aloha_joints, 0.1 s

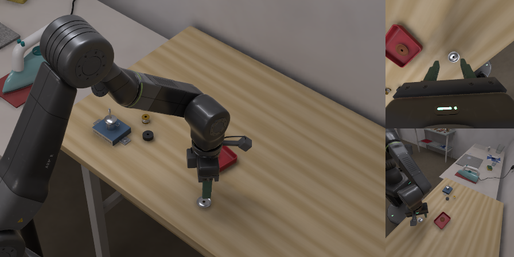R joints 19 42 86 0 52 -147, 518 -226 60, 0 0 -100, -79 -62 0, 52. Torso joints 414. Camera -334 -731 1254, 59 38 -71, 55 -84 1
[0.332, 0.739, 1.495, 0.006, 0.906, -2.570, 0.48, 0.414]

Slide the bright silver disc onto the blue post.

[0.351, 0.754, 1.529, 0.002, 0.862, -2.579, 0.48, 0.414]
